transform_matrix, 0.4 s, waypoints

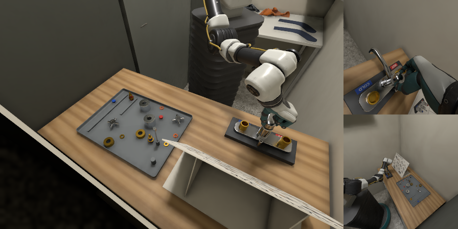R 609 -198 120, 0 1 -100, 45 89 1, 16, tips 15 26 124, 15 69 125, 6 45 63, -10 43 56, -22 42 51. Base. Camera 808 -639 589, -61 20 -76, 36 93 -4
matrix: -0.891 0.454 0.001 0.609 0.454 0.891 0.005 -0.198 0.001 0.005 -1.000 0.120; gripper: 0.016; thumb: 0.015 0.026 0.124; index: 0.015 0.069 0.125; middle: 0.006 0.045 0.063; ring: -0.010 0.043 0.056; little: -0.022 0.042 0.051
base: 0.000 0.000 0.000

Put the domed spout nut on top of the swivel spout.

matrix: -0.891 0.454 0.002 0.609 0.454 0.891 0.005 -0.198 0.000 0.006 -1.000 0.121; gripper: 0.023; thumb: 0.007 0.022 0.124; index: 0.023 0.073 0.125; middle: 0.006 0.045 0.066; ring: -0.010 0.042 0.059; little: -0.022 0.041 0.053
